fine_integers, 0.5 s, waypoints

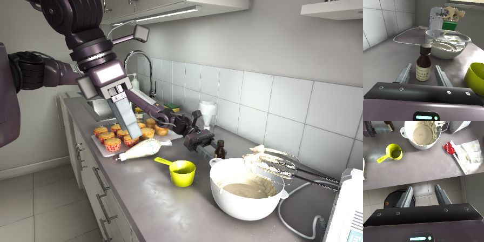R 540 -21 261, 31 14 -94, 66 -75 10, 55. L 695 327 42, 75 -61 -25, -63 -78 0, 58. Camera 716 -378 410, -20 92 -33, 98 21 1
54047,-2064,26131,-28657,-11078,-5325,5538,69538,32741,4168,20798,-7358,16081,5773

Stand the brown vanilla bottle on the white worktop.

53980,-2026,26162,-28658,-11080,-5332,5538,64472,36889,7753,20797,-7341,16069,6824
